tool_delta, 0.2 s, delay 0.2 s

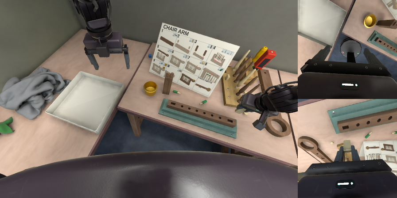R 428 510 257, 12 94 33, -90 -3 43, 23. L -142 348 361, 0 100 0, 100 0 4, 110. Base. Camera 682, 0 86 52, 100 0 0

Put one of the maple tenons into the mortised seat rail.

R537497525499501488477 L501500500 B500500500
